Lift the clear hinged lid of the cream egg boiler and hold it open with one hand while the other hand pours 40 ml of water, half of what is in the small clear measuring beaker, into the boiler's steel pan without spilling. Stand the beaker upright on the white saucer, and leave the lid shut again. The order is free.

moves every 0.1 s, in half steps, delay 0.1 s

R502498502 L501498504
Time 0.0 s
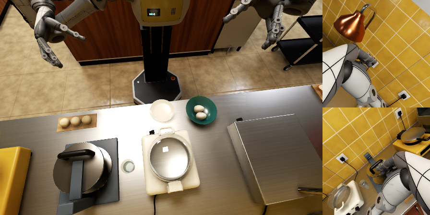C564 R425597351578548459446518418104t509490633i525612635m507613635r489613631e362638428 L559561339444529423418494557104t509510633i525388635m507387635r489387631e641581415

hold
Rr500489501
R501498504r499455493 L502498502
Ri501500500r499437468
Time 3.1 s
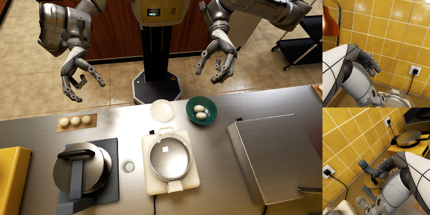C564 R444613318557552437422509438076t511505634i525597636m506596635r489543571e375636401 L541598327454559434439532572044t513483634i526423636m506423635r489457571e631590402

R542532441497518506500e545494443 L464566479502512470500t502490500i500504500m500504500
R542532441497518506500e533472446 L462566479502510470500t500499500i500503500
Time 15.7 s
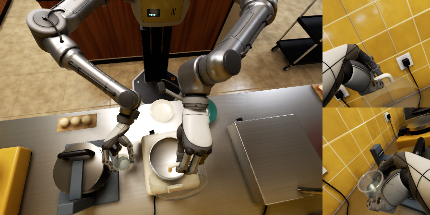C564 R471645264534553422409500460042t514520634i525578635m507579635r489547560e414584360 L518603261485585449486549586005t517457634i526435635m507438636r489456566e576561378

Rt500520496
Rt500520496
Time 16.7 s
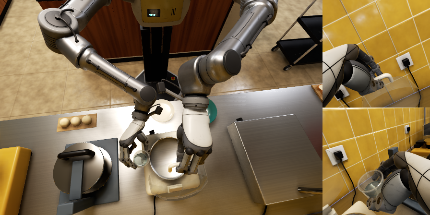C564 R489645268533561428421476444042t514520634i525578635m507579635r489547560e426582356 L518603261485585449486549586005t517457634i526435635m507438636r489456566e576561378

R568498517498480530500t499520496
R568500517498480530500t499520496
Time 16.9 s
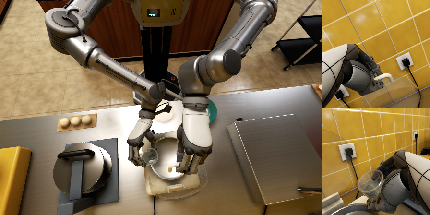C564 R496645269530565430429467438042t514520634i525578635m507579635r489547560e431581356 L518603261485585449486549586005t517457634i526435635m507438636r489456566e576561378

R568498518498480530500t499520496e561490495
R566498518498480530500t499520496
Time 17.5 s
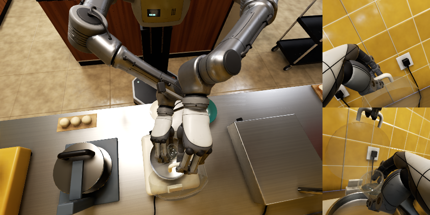C564 R513647273519571433455445429042t514520634i525578635m507579635r489547560e449577355 L518603261485585449486549586005t517457634i526435635m507438636r489456566e576561378

R505502505491502527500t499520496e567488508
R505502505493504525500t499520496
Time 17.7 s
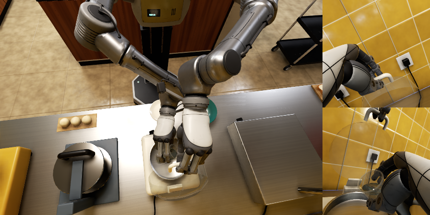C564 R513648273511571430461438432042t514520634i525578635m507579635r489547560e455575355 L518603261485585449486549586005t517457634i526435635m507438636r489456566e576561378

R503504506493504523500t499520496
R503504506493502521500t499520496
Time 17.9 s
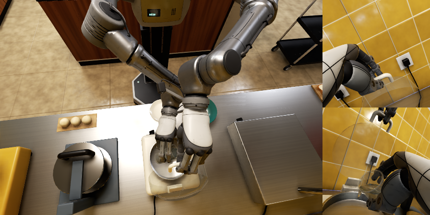C564 R513648273503569428466433434042t514520634i525578635m507579635r489547560e461574356 L518603261485585449486549586005t517457634i526435635m507438636r489456566e576561378

R503504504495502522500t502522496i499490498m499490498
R503504504496502520500t502522496
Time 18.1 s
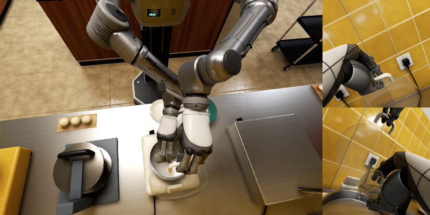C564 R513649273498568426471429436042t514520634i525578635m507579635r489547560e464575357 L518603261485585449486549586005t517457634i526435635m507438636r489456566e576561378

R503504506496502518500t502522496
R503504506496502516500t502522496
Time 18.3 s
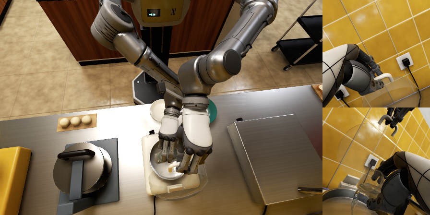C564 R514650273492566425476426437042t514520634i526578635m506579635r489547560e467576357 L518603261485585449486549586005t517457634i526435635m507438636r489456566e576561378

R503502504496502514500t502522496
R503502504497502512500t502522495
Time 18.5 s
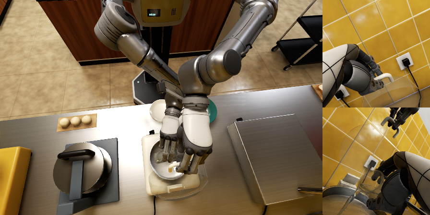C564 R514650273488565425480424438042t514520634i526578635m506579635r489547560e469577357 L518603261485585449486549586005t517457634i526435635m507438636r489456566e576561378

R501500504497502510500t502522495
R501500504t502522495
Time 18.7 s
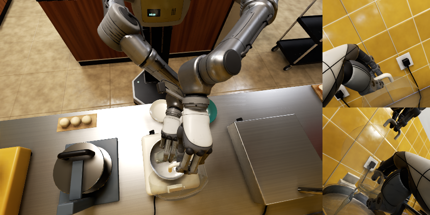C564 R514651273484563424483422439042t514520634i526578635m506579635r489547560e471578358 L518603261485585449486549586005t517457634i526435635m507438636r489456566e576561378

R501498504498500504500t502522496
Rt502522496
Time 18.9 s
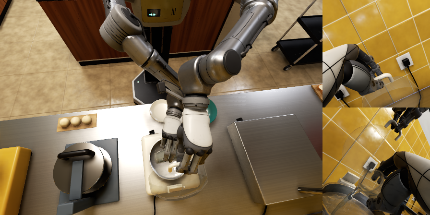C564 R514651274483562424485422440042t514520634i526578635m506579635r489547560e472579358 L518603261485585449486549586005t517457634i526435635m507438636r489456566e576561378

R500496504500500500500t502522496
Rt502522495
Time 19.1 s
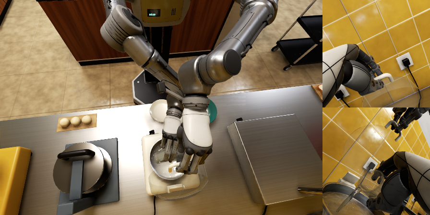C564 R514651274482561423485421440042t514520634i526578635m506579635r489547560e472579358 L518603261485585449486549586005t517457634i526435635m507438636r489456566e576561378

Rt502522495
Rt502522495
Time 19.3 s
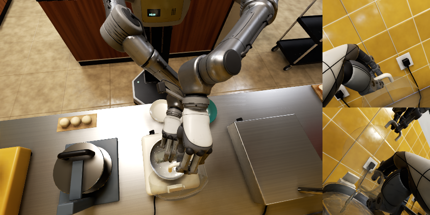C564 R514651274482562423485421440042t514520634i526578635m506579635r489547560e472579358 L518603261485585449486549586005t517457634i526435635m507438636r489456566e576561378

R500496502500500498500t502522495
R500492502501500492500t502522496m500489497
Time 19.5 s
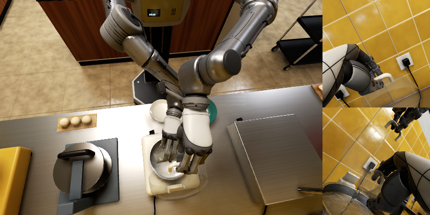C564 R514651274482562423485421440042t514520634i526578635m506579635r489547560e472579358 L518603261485585449486549586005t517457634i526435635m507438636r489456566e576561378

R498490502504498482500t502522496
R494486501507496475500t502522495
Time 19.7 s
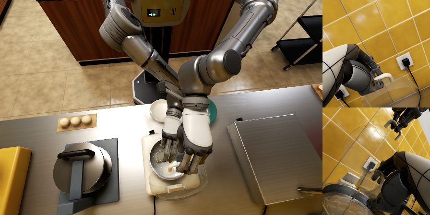C564 R514651273484563424483422440042t514520634i526578635m506579635r489547560e471578358 L518603261485585449486549586005t517457634i526435635m507438636r489456566e576561378

R492484501508496469500t502522495i499489498
R494482501508496465500t502522495
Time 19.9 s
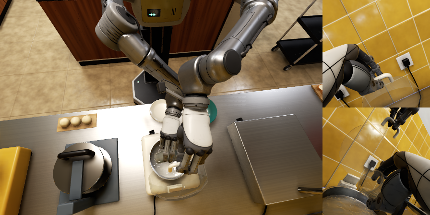C564 R514650273490566425477425438042t514520634i526578635m507579635r489547560e468576357 L518603261485585449486549586005t517457634i526435635m507438636r489456566e576561378

R494486501510496465500t502522495
R494486499510496465500t502522495
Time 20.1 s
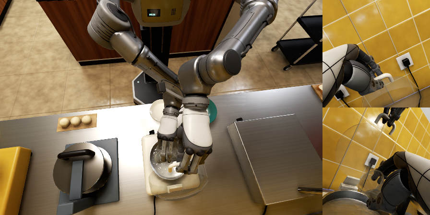C564 R513648273500568427469431435042t514520634i526578635m507579635r489547560e463574357 L518603261485585449486549586005t517457634i526435635m507438636r489456566e576561378

R494488501511496463500t502522495
R492488503511496463500t502522495
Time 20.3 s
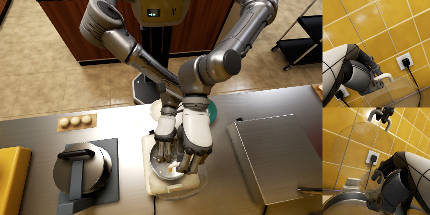C564 R513647273510571430461438432042t514520634i526577635m507579635r489547560e458573356 L518603261485585449486549586005t517457634i526435635m507438636r489456566e576561378

R489490505511496463500t502522495
R483492506511496463500t502522496
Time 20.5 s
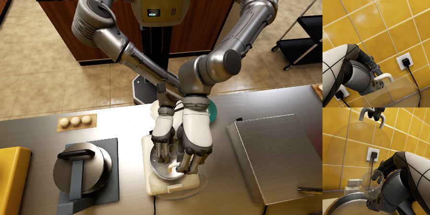C564 R513647273520571433454447429042t514520634i526577635m507579635r489547560e452572356 L518603261485585449486550586005t517457634i526435635m507438636r489456566e576561378

R479496507513496463500t502522496
R477496507513494463500t502522495
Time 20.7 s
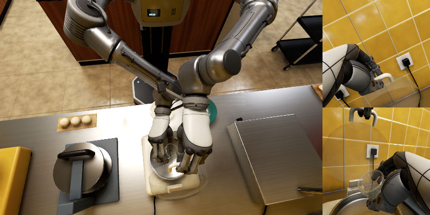C564 R512646273531570436448456427042t514520634i526577635m507579635r489547560e446572356 L518603261485585449486550586005t517457634i526435635m507438636r489456566e576561378

R483496508510496471500t502522495
Rt502523495
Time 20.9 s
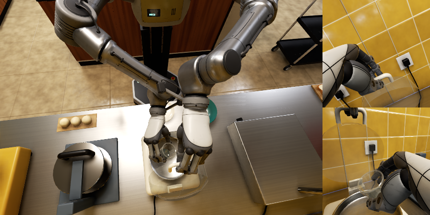C564 R510646274542568440444467424042t514520634i526577635m507579635r489547560e438573356 L518603261485585449486550586005t517457634i526435635m507438636r489456566e576561378

R500496504t502522495
Rt502522495
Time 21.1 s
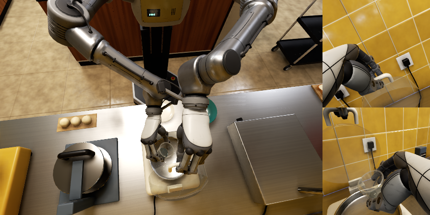C564 R509646275546567442443472423042t514520634i526577635m507579635r489547560e435573356 L518603261486585449486550586005t517457634i526435635m507438636r489456566e576561378

Rt502522495
Rt502522496
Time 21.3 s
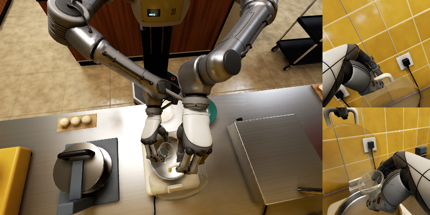C564 R509646274546567442443472423042t514520634i526577635m507579635r489547560e435573356 L518603261485585449486549586005t517457634i526435635m507438636r489456566e576561378

Rt502522496
Rt502522495
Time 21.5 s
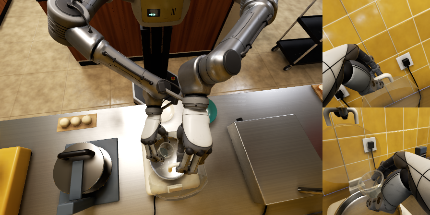C564 R509646274546567442443472423042t514520634i526577635m507579635r489547560e435573356 L518603261485585449486549586005t517457634i526435635m507438636r489456566e576561378

R501498508500498500500t502523495
R500498534502490496500t502523495
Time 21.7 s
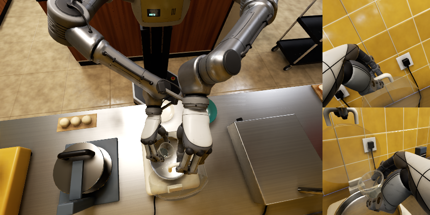C564 R509646274546567442443472423042t514520634i526577635m507579635r489547560e435573356 L518603261485585449486549586005t517457634i526435635m507438636r489456566e576561378

R498496564505482493500t502522495e461486509
R497494590507476489500t502522495e446482513
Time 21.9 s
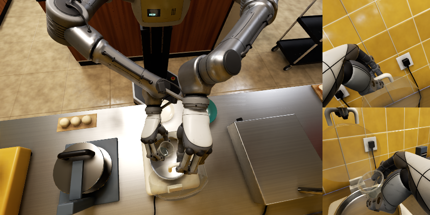C564 R509646277548567444445473421042t514520634i526577635m507579635r489547560e433572357 L518603261485585449486549586005t517457634i526435635m507438635r489456566e576561378

R497494602510474487500t502522495e433486518 L501496506
R497498606510470487500t502522496e431492520
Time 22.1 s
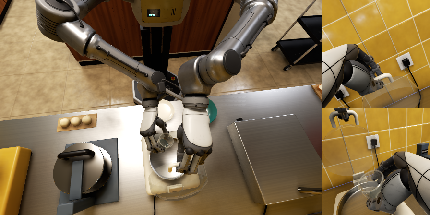C564 R509646286555566450451477416042t514520634i526577635m507579635r489547560e427570358 L518603261485585449486549586005t517457634i526435635m507438636r489456566e576561378

R497502606510470487500t502522496e431498522
R499504607512470485500t502522496e435504522
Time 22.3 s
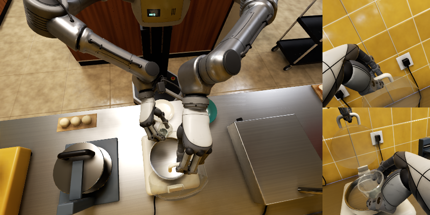C564 R509645297563565458459482411042t514520634i526577635m507579635r489547560e420569360 L518603261485585449486549586005t517457634i526435635m507438636r489456566e576561378

R501508609512468485500t502523495e420536524
R501514609512468487500t502523495e402582530
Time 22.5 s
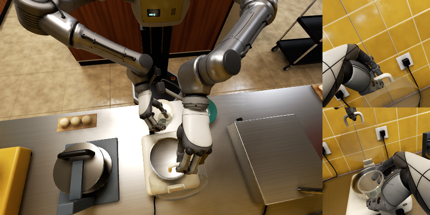C564 R509646308570563467467488406042t513520634i526577635m507579635r489547560e413569363 L518603261485585449486550586005t517457634i526435635m507438636r489456566e576561378

R497522604510470487500t502523495e401610536
R496536594508472487500t502522495e410626541
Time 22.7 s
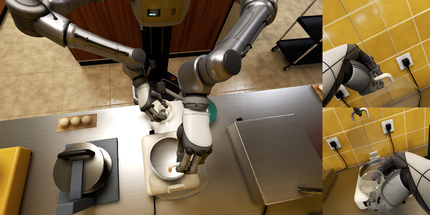C564 R509647320576561478478493403042t514520634i526577635m507579635r489547560e403576366 L518603261485585449486549586005t517457634i526435635m507438636r489456566e576561378

R500548583508476487500t502522495e428636546
R501560557505484491500t502522495e448636544
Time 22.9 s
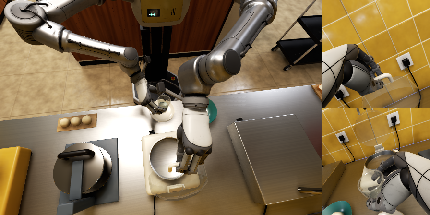C564 R509651330580559487487497401042t514520634i526577635m507579635r489547560e393588370 L518603261486585449486550586005t517457634i526435635m507438636r489456566e576561378

R500568530503490494500t502522495e466634544
R501562512t502522496e485614538 L503496504
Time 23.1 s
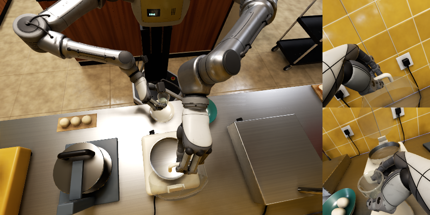C564 R509657337582557494493499400042t514520634i526577635m507579635r489547560e388602374 L518603261486585449486550586005t517457634i526435635m507438636r489456566e576561378

R500550504t502522496e492590533
R500528504t502522495
